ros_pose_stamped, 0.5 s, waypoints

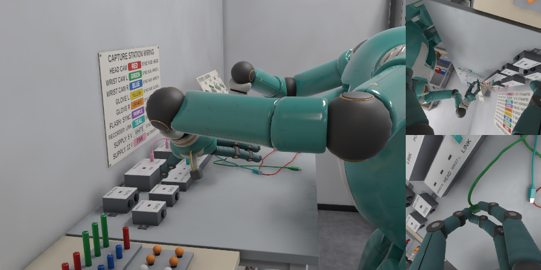R 465 -122 921, 23 11 -97, -69 -68 -25, 0, tips 0 -11 144, 12 15 147, -12 -3 142. L 411 301 994, -13 -73 -67, 97 6 -25, 126, tips 0 101 126, 12 -102 129, -12 -102 128. Base. Camera 209 1140 1275, 24 -94 -24, -97 -24 -3
right_pose: {position: {x: 0.4651, y: -0.1223, z: 0.9210}, orientation: {x: -0.913, y: 0.385, z: -0.086, w: 0.099}}
right_gripper: {position: 0.0001}
right_thumb: {thumb_x: 0.0000, thumb_y: -0.0108, thumb_z: 0.1441}
right_index: {index_x: 0.0115, index_y: 0.0155, index_z: 0.1467}
right_middle: {middle_x: -0.0115, middle_y: -0.0026, middle_z: 0.1421}
left_pose: {position: {x: 0.4110, y: 0.3010, z: 0.9942}, orientation: {x: 0.587, y: 0.699, z: -0.353, w: 0.204}}
left_gripper: {position: 0.1261}
left_thumb: {thumb_x: 0.0000, thumb_y: 0.1015, thumb_z: 0.1257}
left_index: {index_x: 0.0115, index_y: -0.1021, index_z: 0.1287}
left_middle: {middle_x: -0.0115, middle_y: -0.1024, middle_z: 0.1284}
base: {forward: 0.0000, left: 0.0000, turn_left: 0.000}

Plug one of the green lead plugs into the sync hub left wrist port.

right_pose: {position: {x: 0.5039, y: -0.1465, z: 0.9285}, orientation: {x: -0.930, y: 0.221, z: -0.282, w: 0.078}}
right_gripper: {position: 0.0000}
right_thumb: {thumb_x: 0.0000, thumb_y: -0.0015, thumb_z: 0.1401}
right_index: {index_x: 0.0115, index_y: 0.0001, index_z: 0.1408}
right_middle: {middle_x: -0.0115, middle_y: -0.0035, middle_z: 0.1421}
left_pose: {position: {x: 0.4110, y: 0.3009, z: 0.9941}, orientation: {x: 0.587, y: 0.699, z: -0.353, w: 0.204}}
left_thumb: {thumb_x: 0.0000, thumb_y: 0.1026, thumb_z: 0.1253}
left_index: {index_x: 0.0115, index_y: -0.1019, index_z: 0.1286}
left_middle: {middle_x: -0.0115, middle_y: -0.1020, middle_z: 0.1284}
